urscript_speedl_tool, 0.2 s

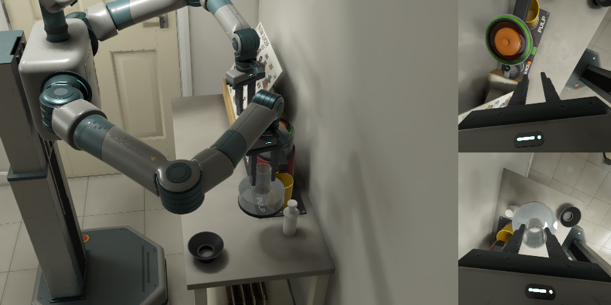R 101 981 1086, -1 100 0, -94 -1 -33, 51. L 57 958 1406, 1 100 1, -81 1 -59, 34. Base. Camera 1242, 0 63 78, 100 0 0

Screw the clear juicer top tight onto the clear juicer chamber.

speedl(in_tool([-0.156, -0.102, -0.150, 0.01, 0.01, -0.18]), a=5) # right
rq_move(173) # right
speedl(in_tool([-0.177, 0.100, 0.120, -0.01, 0.03, -0.22]), a=5) # left
rq_move(187) # left
set_base([0.000, 0.000, 0.00])
